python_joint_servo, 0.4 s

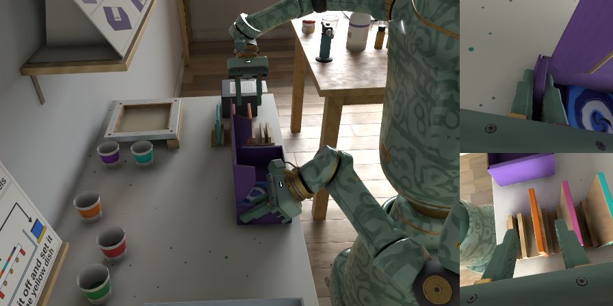R joints 80 62 -81 102 137 -70 -46, 478 -202 905, -2 69 -73, 100 3 0, 44. L joints 35 39 -60 126 20 -95 97, 499 160 832, 81 0 -59, 1 -100 0, 9. Torso joints 272. Base. Camera 509 770 1456, 3 -80 -60, -100 0 -4
right.servo_j([1.398, 1.088, -1.413, 1.785, 2.394, -1.224, -0.799])
right.gripper.move(0.044)
left.servo_j([0.616, 0.682, -1.043, 2.197, 0.353, -1.659, 1.701])
left.gripper.move(0.009)
torso.move(0.272)
base.move(0.000, 0.000, 0.000)

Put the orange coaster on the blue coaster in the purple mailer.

right.servo_j([1.374, 1.029, -1.459, 1.779, 2.321, -1.130, -0.808])
right.gripper.move(0.037)
left.servo_j([0.613, 0.679, -1.047, 2.187, 0.339, -1.654, 1.706])
left.gripper.move(0.007)
